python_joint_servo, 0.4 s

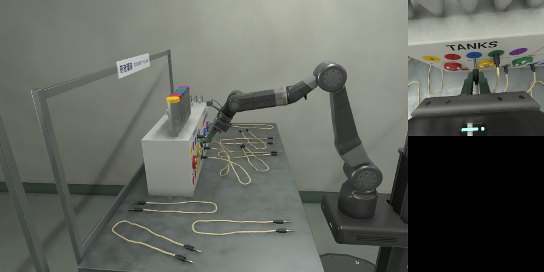R joints 2 30 69 1 46 -2, 706 -80 214, 58 0 -82, 0 -100 1, 13. Torso joints 341. Base. Camera 547 1106 686, 14 -92 -36, -99 -13 -5
arm.servo_j([0.027, 0.517, 1.201, 0.015, 0.806, -0.039])
arm.gripper.move(0.013)
torso.move(0.341)
base.move(0.000, 0.000, 0.000)

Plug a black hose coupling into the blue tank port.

arm.servo_j([0.026, 0.566, 1.124, 0.012, 0.830, -0.032])
arm.gripper.move(0.000)
